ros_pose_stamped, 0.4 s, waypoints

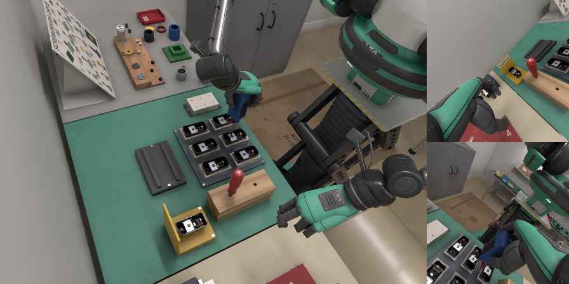R 389 -122 1002, -11 -5 -99, -99 -13 11, 36, tips 12 21 124, 21 71 125, 4 73 125, -14 66 122, -27 67 109. L 444 238 1010, -1 -3 -100, -97 26 0, 54, tips 15 -12 124, 23 -81 125, 6 -81 126, -10 -40 66, -21 -40 59. Base. Camera 775 337 1584, -35 -49 -80, -89 45 11
right_pose: {position: {x: 0.3887, y: -0.1217, z: 1.0022}, orientation: {x: 0.752, y: -0.657, z: -0.025, w: 0.052}}
right_gripper: {position: 0.0359}
right_thumb: {thumb_x: 0.0117, thumb_y: 0.0210, thumb_z: 0.1238}
right_index: {index_x: 0.0215, index_y: 0.0709, index_z: 0.1254}
right_middle: {middle_x: 0.0039, middle_y: 0.0730, middle_z: 0.1253}
right_ring: {ring_x: -0.0137, ring_y: 0.0659, ring_z: 0.1218}
right_little: {little_x: -0.0272, little_y: 0.0670, little_z: 0.1091}
left_pose: {position: {x: 0.4437, y: 0.2379, z: 1.0103}, orientation: {x: 0.607, y: -0.794, z: 0.007, w: 0.012}}
left_gripper: {position: 0.0538}
left_thumb: {thumb_x: 0.0151, thumb_y: -0.0122, thumb_z: 0.1243}
left_index: {index_x: 0.0235, index_y: -0.0809, index_z: 0.1251}
left_middle: {middle_x: 0.0061, middle_y: -0.0811, middle_z: 0.1255}
left_ring: {ring_x: -0.0098, ring_y: -0.0399, ring_z: 0.0661}
left_little: {little_x: -0.0210, little_y: -0.0395, little_z: 0.0595}
base: {forward: 0.0000, left: 0.0000, turn_left: 0.000}

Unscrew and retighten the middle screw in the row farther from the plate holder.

right_pose: {position: {x: 0.3910, y: -0.1202, z: 1.0029}, orientation: {x: 0.735, y: -0.675, z: -0.024, w: 0.051}}
right_gripper: {position: 0.0206}
right_thumb: {thumb_x: 0.0166, thumb_y: 0.0630, thumb_z: 0.1069}
right_index: {index_x: 0.0201, index_y: 0.0474, index_z: 0.1179}
right_middle: {middle_x: 0.0042, middle_y: 0.0587, middle_z: 0.1211}
right_ring: {ring_x: -0.0126, ring_y: 0.0621, ring_z: 0.1207}
right_little: {little_x: -0.0271, little_y: 0.0669, little_z: 0.1091}
left_pose: {position: {x: 0.4432, y: 0.2384, z: 1.0098}, orientation: {x: 0.607, y: -0.794, z: 0.007, w: 0.012}}
left_gripper: {position: 0.0539}
left_thumb: {thumb_x: 0.0151, thumb_y: -0.0117, thumb_z: 0.1243}
left_index: {index_x: 0.0235, index_y: -0.0811, index_z: 0.1251}
left_little: {little_x: -0.0207, little_y: -0.0395, little_z: 0.0596}
base: {forward: 0.0001, left: -0.0001, turn_left: 0.000}
